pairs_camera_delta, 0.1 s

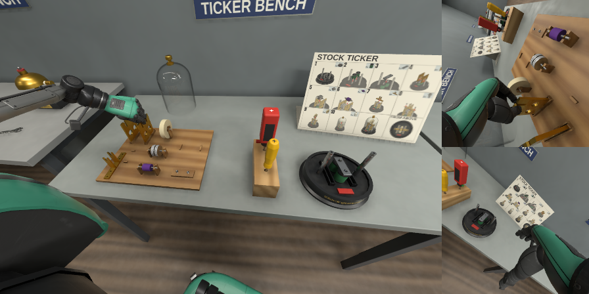R 482 40 180, 6 70 72, 6 -72 69, 96, tips 15 -12 123, 21 106 124, 4 106 125, -13 107 122, -28 104 102. L -316 -100 649, 11 25 96, -99 -5 13, 0, tips 15 -40 124, 17 -54 125, 7 -44 66, -9 -40 58, -21 -40 52. Base. Head 24 38. Camera 1282, -6 -70 -71

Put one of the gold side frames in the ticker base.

R: thumb thumb_x=+0 thumb_y=+0 thumb_z=+0 index index_x=+0 index_y=+0 index_z=+0 middle middle_x=+0 middle_y=+0 middle_z=+0 | L: position x=+0 y=+0 z=+0 rotation rx=+0.0 ry=-0.1 rz=+0.0 thumb thumb_x=+5 thumb_y=-31 thumb_z=-16 index index_x=+6 index_y=+31 index_z=-18 middle middle_x=+0 middle_y=+0 middle_z=-3 ring ring_x=-1 ring_y=-1 ring_z=-1 little little_x=+0 little_y=-1 little_z=-1 | base forward=+0 left=+0 turn_left=+0.0
